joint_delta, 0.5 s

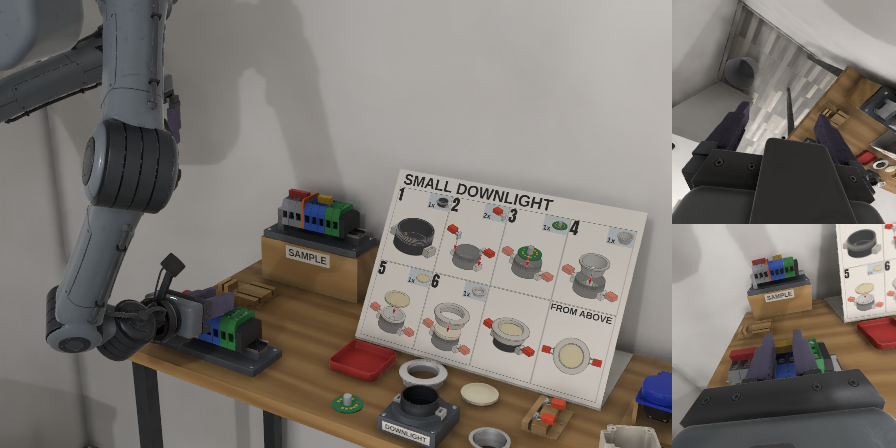R joints -49 16 -35 84 72 30 -138, 118 -305 102, 92 -34 -18, -34 -94 1, 26. L joints 24 -11 -40 87 19 -114 24, 460 -54 268, 0 0 -100, 0 -100 0, 94. Torso joints 613. Base. Camera -1054 -744 707, 91 19 -36, 20 -98 0

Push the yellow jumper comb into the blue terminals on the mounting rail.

R507493503486498502505511 L501500500499500500500500 B500500500
